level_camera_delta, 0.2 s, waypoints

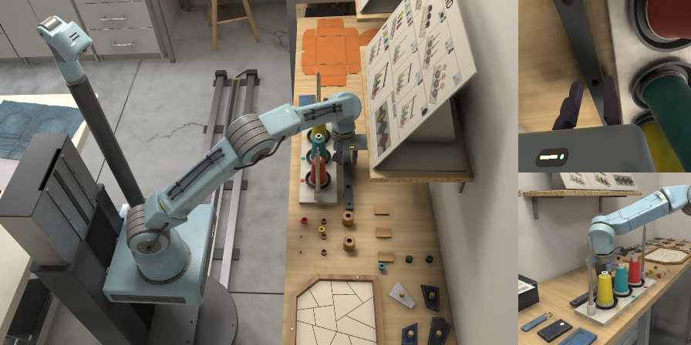R 141 1139 969, 0 99 -17, -100 1 6, 31. Base. Camera 1169, -8 77 64, 100 10 0

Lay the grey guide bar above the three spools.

R502509500 B500500500
